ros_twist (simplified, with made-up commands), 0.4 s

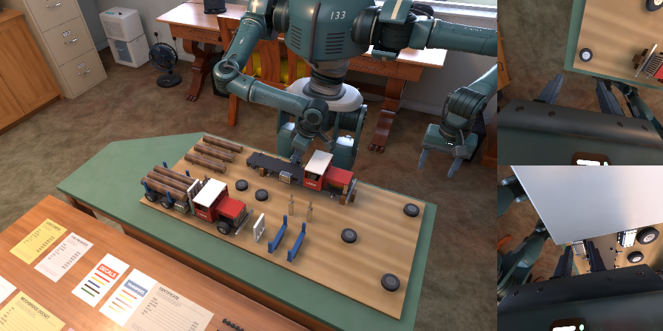R 340 41 82, -1 -25 -97, 100 0 -1, 28. L 330 441 188, 0 0 -100, 1 -100 0, 63. Base. Camera 1116 342 845, -61 -39 -69, -49 87 -6

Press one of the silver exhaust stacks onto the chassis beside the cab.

right_twist: {linear: {x: 0.118, y: 0.036, z: 0.063}, angular: {x: 0.32, y: -0.01, z: 0.00}}
right_gripper: {position: 0.033}
left_twist: {linear: {x: 0.000, y: 0.000, z: 0.000}, angular: {x: 0.00, y: 0.00, z: 0.00}}
left_gripper: {position: 0.063}
cmd_vel: {linear: {x: 0.000, y: 0.000}, angular: {z: 0.000}}
